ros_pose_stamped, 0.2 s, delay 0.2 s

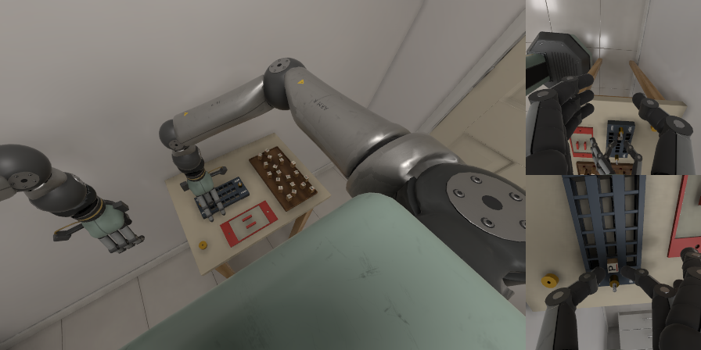R 512 -38 859, -3 -1 -100, -100 0 3, 20, tips 0 -20 144, 23 89 139, 0 18 146, -23 90 139. L 472 201 948, 0 0 -100, 100 0 0, 52, tips 0 35 145, 23 -34 147, 0 -34 147, -23 -34 147. Base. Head -31 56. Camera 117 -36 1506, 48 -29 -83, -52 -85 0
right_pose: {position: {x: 0.5120, y: -0.0375, z: 0.8587}, orientation: {x: 0.706, y: -0.708, z: -0.007, w: 0.011}}
right_gripper: {position: 0.0198}
right_thumb: {thumb_x: 0.0000, thumb_y: -0.0199, thumb_z: 0.1444}
right_index: {index_x: 0.0230, index_y: 0.0888, index_z: 0.1392}
right_middle: {middle_x: 0.0000, middle_y: 0.0176, middle_z: 0.1461}
right_ring: {ring_x: -0.0230, ring_y: 0.0896, ring_z: 0.1390}
left_pose: {position: {x: 0.4716, y: 0.2008, z: 0.9482}, orientation: {x: -0.709, y: -0.706, z: 0.002, w: 0.001}}
left_gripper: {position: 0.0518}
left_thumb: {thumb_x: 0.0000, thumb_y: 0.0354, thumb_z: 0.1450}
left_index: {index_x: 0.0230, index_y: -0.0341, index_z: 0.1465}
left_middle: {middle_x: 0.0000, middle_y: -0.0341, middle_z: 0.1465}
left_ring: {ring_x: -0.0230, ring_y: -0.0341, ring_z: 0.1465}
base: {forward: 0.0000, left: 0.0000, turn_left: 0.000}
head: {pan: -0.548, tilt: 0.972}

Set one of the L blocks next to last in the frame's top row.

right_pose: {position: {x: 0.5121, y: -0.1098, z: 0.8797}, orientation: {x: 0.623, y: -0.782, z: -0.011, w: 0.012}}
right_gripper: {position: 0.0209}
right_thumb: {thumb_x: 0.0000, thumb_y: -0.0201, thumb_z: 0.1444}
right_index: {index_x: 0.0230, index_y: 0.1018, index_z: 0.1301}
right_middle: {middle_x: 0.0000, middle_y: 0.0181, middle_z: 0.1461}
right_ring: {ring_x: -0.0230, ring_y: 0.1006, ring_z: 0.1314}
left_pose: {position: {x: 0.4715, y: 0.2007, z: 0.9482}, orientation: {x: -0.709, y: -0.706, z: 0.001, w: 0.002}}
left_gripper: {position: 0.0515}
left_thumb: {thumb_x: 0.0000, thumb_y: 0.0347, thumb_z: 0.1452}
left_index: {index_x: 0.0230, index_y: -0.0342, index_z: 0.1465}
left_middle: {middle_x: 0.0000, middle_y: -0.0342, middle_z: 0.1465}
left_ring: {ring_x: -0.0230, ring_y: -0.0342, ring_z: 0.1465}
base: {forward: 0.0000, left: 0.0001, turn_left: 0.000}
